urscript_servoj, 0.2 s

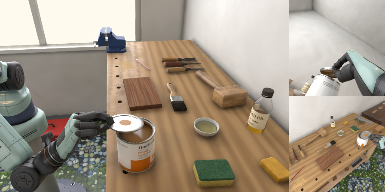R joints 135 55 35 95 102 91 -151, 30 -588 145, 82 -57 -4, 3 -2 100, 0, tips 14 38 123, 23 49 125, 7 52 124, -10 43 55, -22 42 51. Camera -278 -934 510, 68 51 -53, 60 -80 1
servoj([2.3486, 0.9659, 0.6023, 1.6609, 1.7849, 1.5809, -2.6394])
rq_move(255)
set_thumb([0.014, 0.038, 0.123])
set_index([0.023, 0.049, 0.125])
set_middle([0.007, 0.052, 0.124])
set_ring([-0.010, 0.043, 0.055])
set_little([-0.022, 0.042, 0.051])

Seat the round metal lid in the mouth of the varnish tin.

servoj([2.3436, 0.9896, 0.5925, 1.6469, 1.7742, 1.5888, -2.6464])
set_thumb([0.022, 0.067, 0.109])
set_index([0.018, 0.029, 0.115])
set_middle([0.005, 0.037, 0.115])
